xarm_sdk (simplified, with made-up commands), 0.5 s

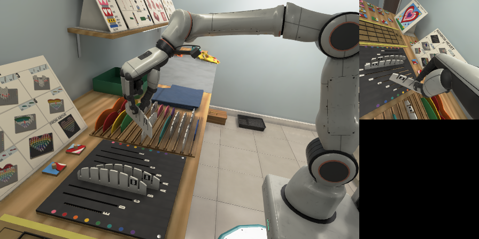R 665 38 990, 4 2 -100, 73 68 4, 0, tips 21 57 176, 24 77 178, 9 64 90, -14 60 80, -31 60 72. Base. Camera 407 641 1302, 17 -87 -46, -96 -25 12
arm.set_servo_cartesian([664.8, 38.4, 990.1, 177.7, 0.4, 132.8])
arm.set_gripper_position(0)
arm.move_thumb(21.5, 57.4, 176.1)
arm.move_index(23.8, 77.0, 178.1)
arm.move_middle(9.2, 63.8, 89.8)
arm.move_ring(-14.1, 60.3, 79.6)
arm.move_little(-31.2, 59.5, 72.0)
base.move(0.0, 0.0, 0.0)

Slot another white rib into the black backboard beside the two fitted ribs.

arm.set_servo_cartesian([643.6, 104.0, 987.9, 176.3, -0.3, 153.7])
arm.move_thumb(22.7, 71.0, 171.2)
arm.move_index(25.8, 63.0, 173.1)
arm.move_middle(9.2, 63.8, 88.8)
arm.move_ring(-14.3, 60.6, 79.5)
arm.move_little(-30.7, 59.5, 71.8)
base.move(0.0, 0.1, 0.0)
